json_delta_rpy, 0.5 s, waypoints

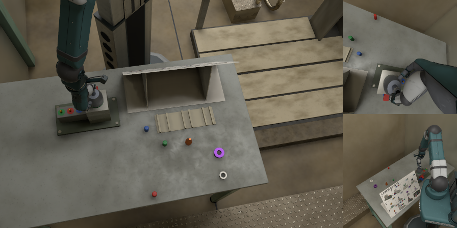R 180 -443 203, -21 55 -81, 29 -75 -59, 29, tips 13 17 124, 15 77 125, 7 44 63. Base. Camera 647 -678 1296, -18 32 -93, 75 65 8

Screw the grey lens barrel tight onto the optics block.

{"arm": {"position": {"x": -11.1, "y": 3.5, "z": -1.0}, "rotation": {"roll": 0.7, "pitch": 0.3, "yaw": -63.6}, "grip": 0.14, "thumb": {"thumb_x": 4.9, "thumb_y": 21.2, "thumb_z": -4.1}, "index": {"index_x": 1.8, "index_y": -22.3, "index_z": -5.2}, "middle": {"middle_x": 0.0, "middle_y": 1.0, "middle_z": 0.0}}}
